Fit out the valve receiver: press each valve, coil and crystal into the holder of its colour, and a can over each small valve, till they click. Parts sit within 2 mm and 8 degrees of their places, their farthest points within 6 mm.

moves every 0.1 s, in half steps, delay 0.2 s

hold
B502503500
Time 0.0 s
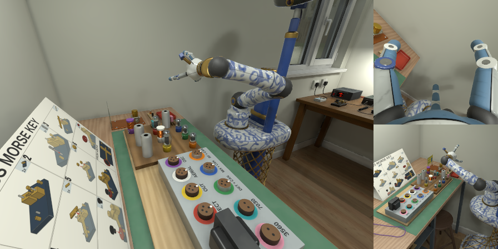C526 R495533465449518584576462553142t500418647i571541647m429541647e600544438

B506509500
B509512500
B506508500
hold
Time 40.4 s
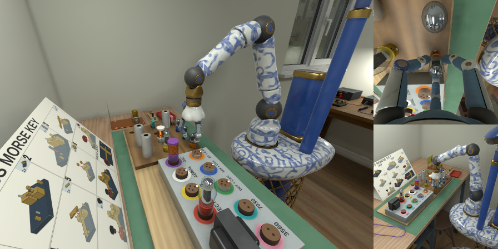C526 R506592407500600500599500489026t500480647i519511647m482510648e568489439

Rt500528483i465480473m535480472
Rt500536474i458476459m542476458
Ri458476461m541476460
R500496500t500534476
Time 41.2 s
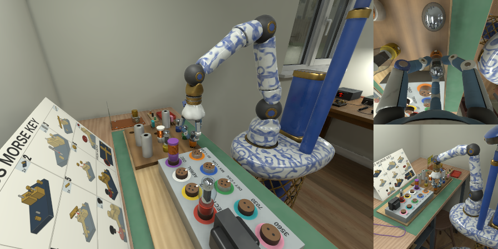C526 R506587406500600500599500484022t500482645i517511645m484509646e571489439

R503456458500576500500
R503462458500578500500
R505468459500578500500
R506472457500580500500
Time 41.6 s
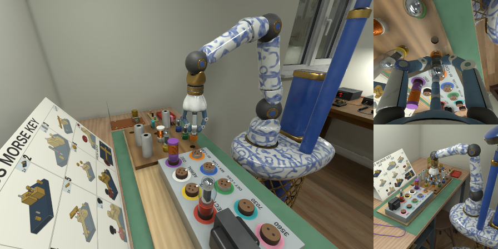C526 R507577398500600500577500436022t500482645i517511645m484509646e573488436

R505476455500580500500
R506480453500580500500m542477460
R506486448500578500500
R506496448500572500500
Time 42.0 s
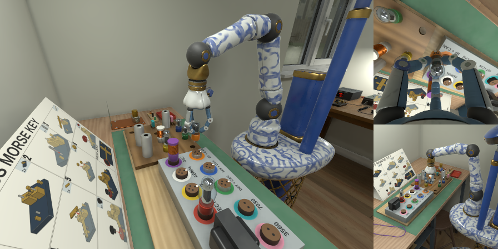C526 R508571388500600500526500404022t500482645i517511645m484509646e572489433

R504514461499556502500
R503526479499538502500
R502518492500520500500
hold
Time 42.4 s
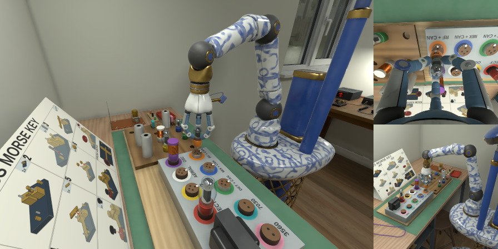C526 R510573379500600500483500401022t500482645i517511645m484509646e568490430

hold
hold
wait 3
R499502497500496500500
R499508497500492500500
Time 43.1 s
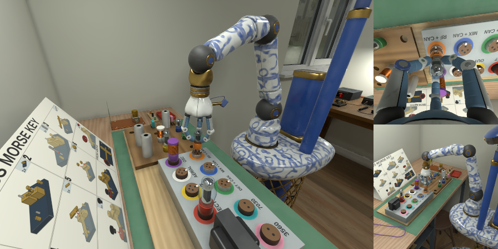C526 R510574379500600500481500402022t500482645i517511645m484509646e568490430

R498512499
R499514502
R502516501
R500514500
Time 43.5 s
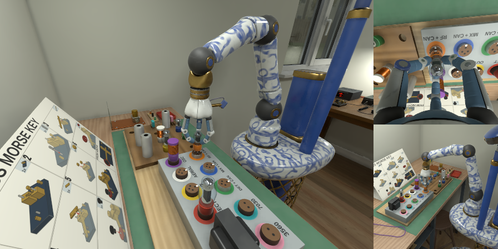C526 R509576379500600500484500401022t500482645i517511645m484509646e567490430

R500512500
Ri460474461m542478460
hold
hold
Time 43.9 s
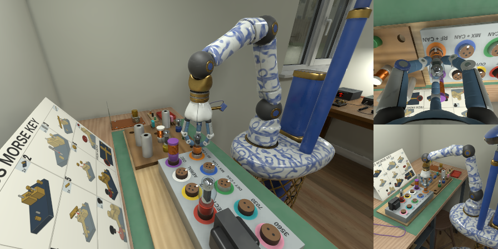C526 R509578379500600500484500401021t500483645i517511645m484509646e567491430

R500512500
R500520500
R500526500
R500526500
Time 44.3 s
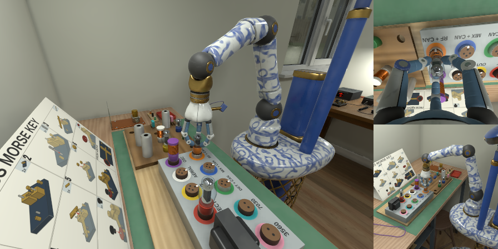C526 R510579379500600500484500401021t500483645i517511645m484509645e566491430

R501526498t500533476i460476463m541477461
R499528497
R501528498
R500528500
hold
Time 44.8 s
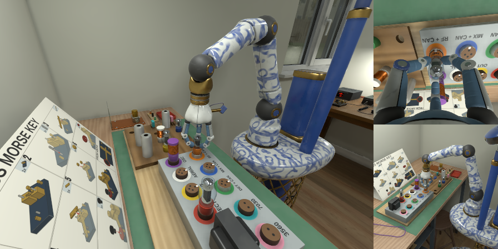C526 R509580379499600500484499401021t500482644i517510644m484508645e566491429

hold
R500516500t500519491i476486486m524487485
R500506500t500500501i499500500m501500500
R500504500t500499500i500500501m500500501
R500504500t500499499i501500500m499500500
Rt500499499i500500499m500500499
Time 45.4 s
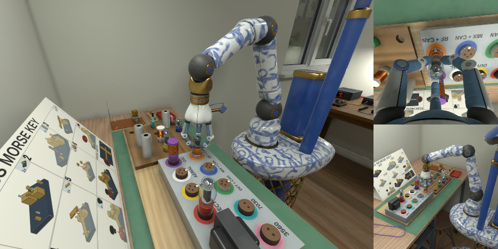C526 R509580379500600500484500401025t500480645i518511645m482509646e566491430

Rt500498499i501501499m499501499
hold
hold
R500478500t500501500
R498456503
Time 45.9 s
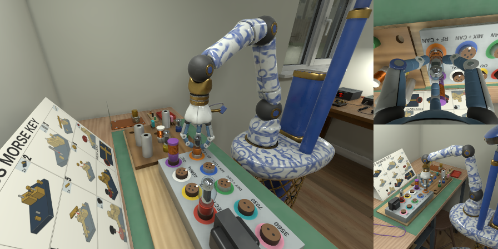C526 R509580379500600500484500401029t500477644i520512645m481510645e566491429

R491440520497500505500t500499501i501500501m497502501
R481436542494502510500
R470448566487504523500
R463470582484504532500t500496501i502501500m496503500
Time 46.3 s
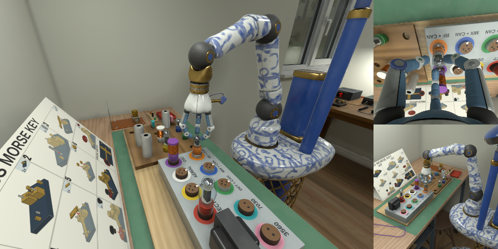C526 R507568383496600498484497401032t500477645i522513646m479511646e573489432

R461482593487504534500t500489501i508505500m492506500
R458490594495504529500t500489501i509505501m492505500
R455496592500506521500m494504501
R453498591504506514500
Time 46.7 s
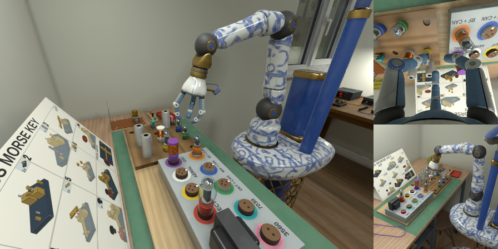C526 R498563402472595489483484403048t500468646i527516646m472516646e588486437

R455502592506506513500
R455506592507506511500
R456510590508506502500
R453512591509508492500
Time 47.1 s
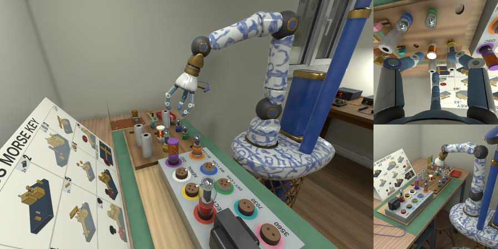C526 R487563423463593493480485403054t500465646i530518646m469518647e588486438

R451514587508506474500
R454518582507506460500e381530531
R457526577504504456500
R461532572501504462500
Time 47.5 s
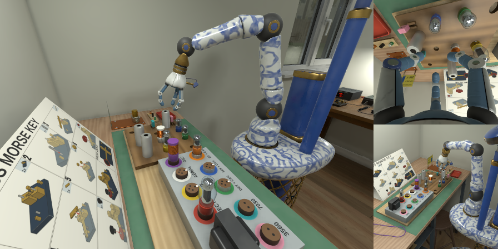C526 R477566442480598500475494403054t500465646i530518647m469518647e569489443

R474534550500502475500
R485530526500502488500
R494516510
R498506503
